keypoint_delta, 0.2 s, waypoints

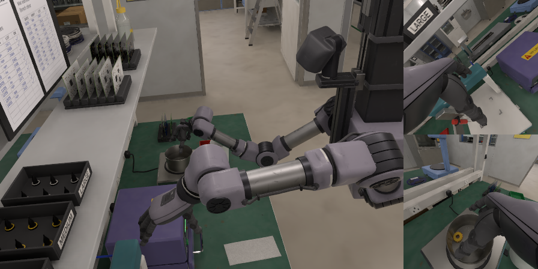R -191 859 1298, -45 86 -23, -39 4 92, 67, tips 15 -10 123, 25 100 126, 5 43 74, -11 40 66, -27 37 60. L -121 601 549, 0 100 0, 100 0 -8, 96, tips 15 12 123, 26 -105 124, 5 -106 125, -16 -106 122, -40 -102 103. Base. Camera 1083, -5 53 85, 100 9 0

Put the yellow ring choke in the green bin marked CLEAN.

R500502500495501512505499488t501511501i499494500m500500499r500500500l500500499 B499500500
